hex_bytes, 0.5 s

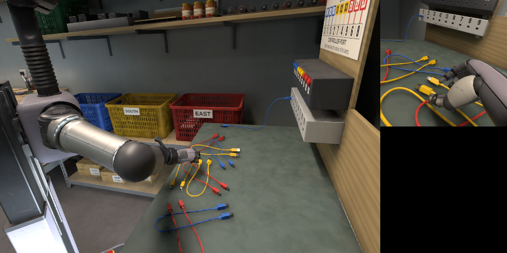R -21 473 783, 28 73 62, 95 -29 -9, 15, tips 12 20 104, 13 59 105, 5 37 63, -8 34 55. Base. Camera 521, -3 39 92, 100 7 0

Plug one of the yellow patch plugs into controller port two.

7B385F9CD7C67E782ACE0800800800800800800800800800800800800800800800
